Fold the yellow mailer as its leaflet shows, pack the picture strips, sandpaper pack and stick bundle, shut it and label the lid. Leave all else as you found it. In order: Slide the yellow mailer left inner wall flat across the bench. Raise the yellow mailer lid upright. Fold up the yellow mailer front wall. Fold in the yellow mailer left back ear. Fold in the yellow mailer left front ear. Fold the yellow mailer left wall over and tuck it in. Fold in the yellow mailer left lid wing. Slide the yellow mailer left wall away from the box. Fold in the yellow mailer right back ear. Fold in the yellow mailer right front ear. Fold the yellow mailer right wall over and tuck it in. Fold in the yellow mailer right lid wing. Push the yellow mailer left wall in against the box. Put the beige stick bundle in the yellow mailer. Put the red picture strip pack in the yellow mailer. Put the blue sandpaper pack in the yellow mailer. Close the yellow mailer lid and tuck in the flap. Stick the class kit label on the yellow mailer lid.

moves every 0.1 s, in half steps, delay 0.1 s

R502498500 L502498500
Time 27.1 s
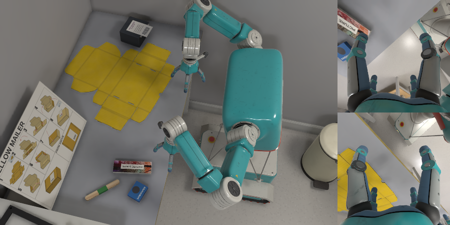C559 R538844505501600500483500401126t500427623i572500623m500572623r428500623e550804574 L520844411500600499517501598126t500573623i573500623m500427623r427500623e566816359

R502494500 L502494500
R502488500e496500499 L502488500e500494500
R504480499e493500497 L504480499e502486500
R504474499e495492497 L504474499500500502500e504476499
R502468500500500502500e500484498 L502466500e504470499
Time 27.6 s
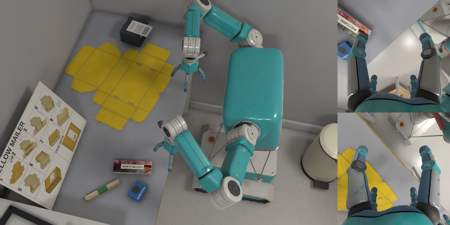C559 R538842505501600500483500401126t500427623i572500623m500572623r428500623e549804574 L520842411500600499518501598126t500573623i573500623m500427623r427500623e566814359

R502460500e501476496 L502458500e502462502
R502454500e503472495 L502452500e502458502
R502448500e505468495 L502448500e500456502
R502448500e505466495 L504448499e500456502
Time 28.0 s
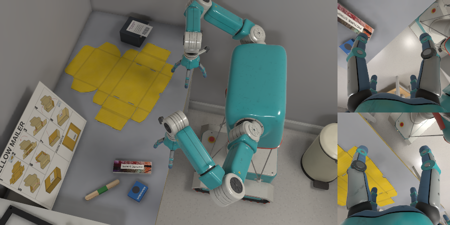C559 R538834505500600500483500401126t500427623i572500623m500572623r428500623e549799573 L520834411499600500518500598126t500573623i573500623m500427623r427500623e566806359

R502452500e506466497 L502452500e502456502
R502456500e506466497 L502456498e504456501
R502458500e506466497 L502458500e504458501
R502460500e504468497 L502460500e502460502
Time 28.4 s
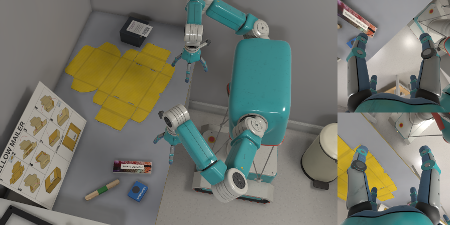C559 R538824505500600500483500401126t500427623i572500623m500572623r428500623e551791572 L520823411499600500518500598126t500573623i573500623m500427623r427500623e567796360

R502460500e504468497 L502458500e502460502
R502460500e504466497 L502458500e502460502
R502460500e504466499 L502460500e502460500
R500456500e504464499 L500458500e502458502
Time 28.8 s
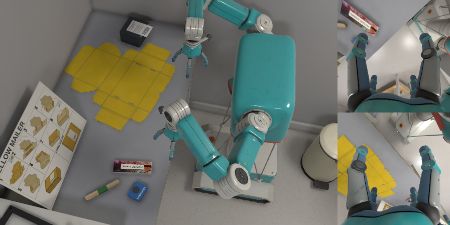C559 R539815505500600500483500401126t500427623i572500623m500572623r428500623e552783572 L521815411499600500518500598126t500573623i573500623m500427623r427500623e567788360

R500458500e504466497 L500458500e500458502
R502456500e504464497 L502454500e500458502
R502452500e506462497 L502452500e500458502
R502458500e504466499 L502458500e500460502
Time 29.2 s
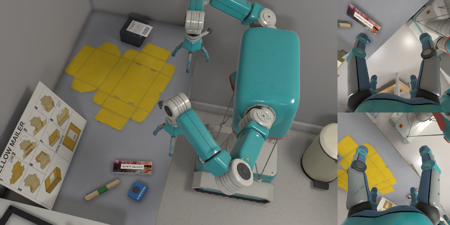C559 R538806505500600500483500401126t500427623i572500623m500572623r428500623e553775571 L520806411499600500518500598126t500573623i573500623m500427623r427500623e568778360

R502464500e502468500 L502462500498500500500e500462500
R500458500e504464499 L500458500e500460500
R502456500e504462497 L502456500e500460500
R502456500e504464497 L502456500e500460500
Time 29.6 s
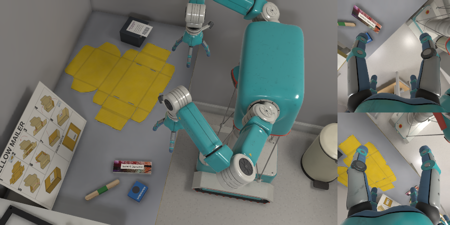C559 R538797505500600500483500401126t500427623i572500623m500572623r428500623e554767571 L520797411499600499518501598126t500573623i573500623m500427623r427500623e568769361

R502456500e502464498 L502458500e502460500
R500456500e502464500 L502456500e500460500
R500456500e502464500 L502454500e500460500
R502456500e502464498 L500454500e500460500
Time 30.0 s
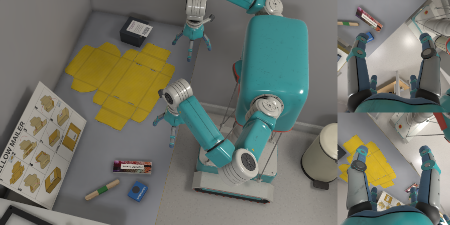C559 R538788505500600500483500401126t500427623i572500623m500572623r428500623e554759570 L520788411499600499518501598126t500573623i573500623m500427623r427500623e568761361

R502458500e502464498 L500458500e500460500
R502456500e502464498 L502456500e498460500
R502454500e502464498 L502454500e498460500
R502454500e502464498 L502456500e498462500
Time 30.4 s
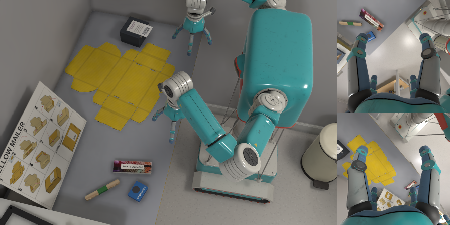C559 R538779505500600500483500401126t500427623i572500623m500572623r428500623e554751570 L520779411499600499518501598126t500573623i573500623m500427623r427500623e567752361

R500458500e500466498 L502458500e498464500
R500458500e500466498 L500458500e498462500
R502458500500500498500e500468498 L500458500e498462500
R502458500e500468498 L502458500e496464501
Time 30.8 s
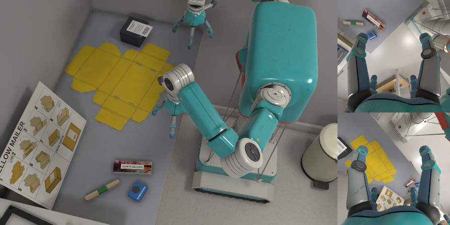C559 R538770505500600500483500401126t500427623i572500623m500572623r428500623e554743569 L520770411499600499518501598126t500573623i573500623m500427623r427500623e567743361

R502462500e498470498 L502460500e496466501
R502468500e496474501 L502468500e498468498
R502476500e496482501 L502476500e498476498
R502484500e498492498 L502484500
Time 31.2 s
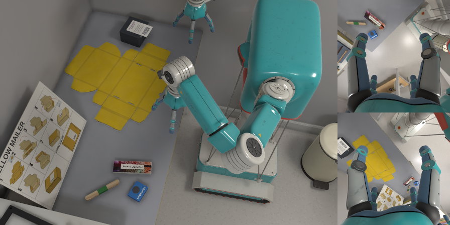C559 R538763505501600500483500401126t500427623i572500623m500572623r428500623e554737569 L520762411499600499518501598126t500573623i573500623m500427623r427500623e566736361

R502492500e498502498 L502490500
hold
hold
hold
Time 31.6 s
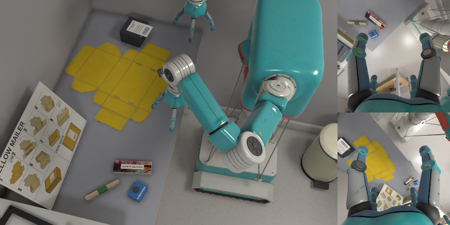C559 R538761505501600500483500401126t500427623i572500623m500572623r428500623e554736568 L520760411499600500518501598126t500573623i573500623m500427623r427500623e566734361

B500500501
B500500507
B500500517
B500500529
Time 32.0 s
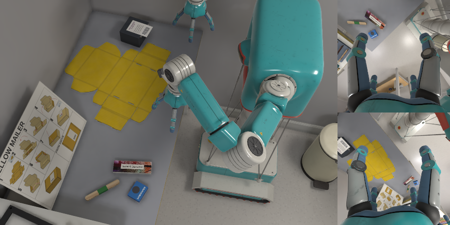C559 R538761504501600500484500401126t500427623i572500623m500572623r428500623e553736568 L520761410499600499517501599126t500573623i573500623m500427623r427500623e567734360

L506496497500498500500 B500501539
B500502547
R498498498 L500498498 B500504554
B500505561
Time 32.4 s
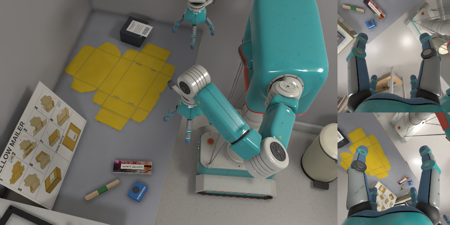C559 R537761493501600500498500400126t500427623i572500623m500572623r428500623e543736558 L534760397500600499502501600126t500573623i573500623m500427623r427500623e587734355

L502498498 B500507567
B500509571
L502498500 B501511575
B501513577
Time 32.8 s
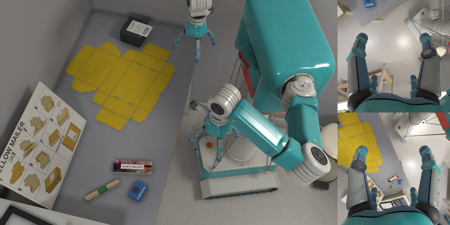C559 R538761478501600500517500401126t500427623i572500623m500572623r428500623e533736546 L552760384500600499484501599126t500573623i573500623m500427623r427500623e609734352

R502498498 B501516578
B502518578
B503521578
B504523571
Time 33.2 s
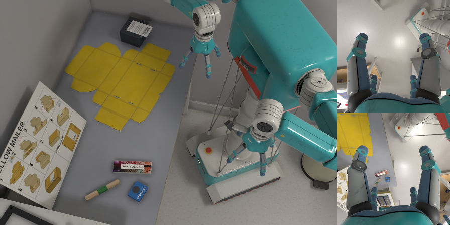C559 R544761457500600500543500410126t500427623i572500623m500572623r428500623e520736518 L584760370500600499457501590126t500573623i573500623m500427623r427500623e651734356

B504525562
B504527553
B503530546
B502531543
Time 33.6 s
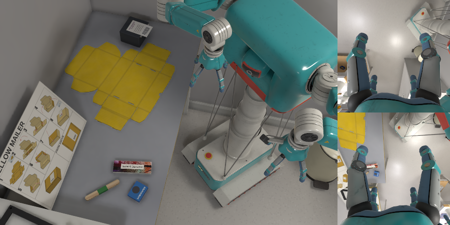C559 R550761444500600500558500419126t500427623i572500623m500572623r428500623e516736502 L604760366500600499442501581126t500573623i573500623m500427623r427500623e670734363

B502533536
L498496500 B501534529
B501535518
R498496502 L498498500 B500536510
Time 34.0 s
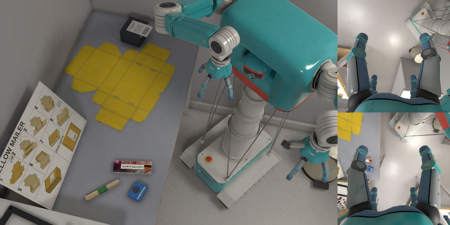C559 R554761437500600501567500426126t500427623i572500623m500572623r428500623e514736489 L617760364500600499433500575126t500573623i573500623m500427623r427500623e684734370

R501496504 B501537503
R503496504 B509537499
B522538494
L493502493 B535537484
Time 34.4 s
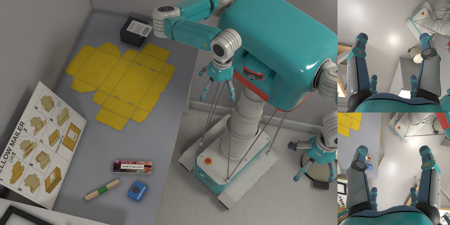C559 R554760431500600500570500429126t500427623i572500623m500572623r428500623e510736480 L620760362500600499430501571126t500573623i573500623m500427623r427500623e686734370

R488502492 B546535480
B554534478
B558533478
R505496503 L505496503500502500500 B558532477
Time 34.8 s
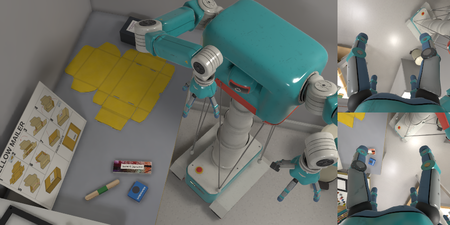C559 R539761416500600501571500429126t500427623i572500623m500572623r428500623e498736468 L605761347500600499430501571126t500573623i573500623m500427623r427500623e675734358

B554531477
L500496502500500500500 B548531477
B538530477
B524530476
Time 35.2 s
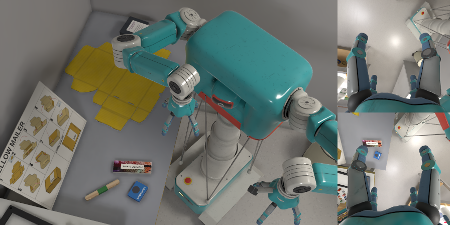C559 R522761400501600501571500429126t500427623i572500623m500572623r428500623e481736452 L588761331501600500430501571126t500573623i573500623m500427623r427500623e658734342

B511530475
B503530471
B499529474
B499527478
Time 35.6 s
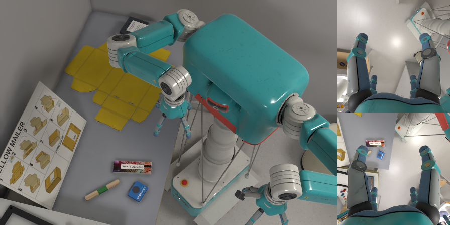C559 R517760401500600500567500426126t500427623i572500623m500572623r428500623e477736451 L580760328500600499434501575126t500573623i573500623m500427623r427500623e649734334

B498527474
B498526463
B498524462
R498498502 B498522457
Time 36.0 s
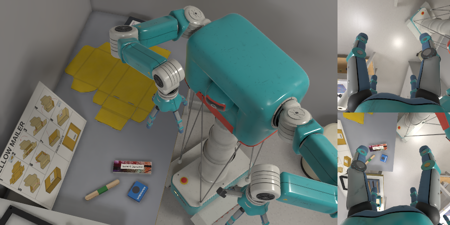C559 R513761407500600500559500420126t500427623i572500623m500572623r428500623e478736461 L568760328500600499441501581126t500573623i573500623m500427623r427500623e637734328

L500500500 B498521445
B498520439
B499518435
L500498500 B499516432
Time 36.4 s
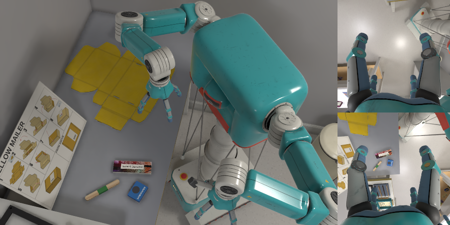C559 R506761419501600500544500410126t500427623i572500623m500572623r428500623e481736477 L547760333500600499456501590126t500573623i573500623m500427623r427500623e617734320

L500498498 B500514426
R498498502500502500500 B500511422
L498496502 B500509419
B501507419
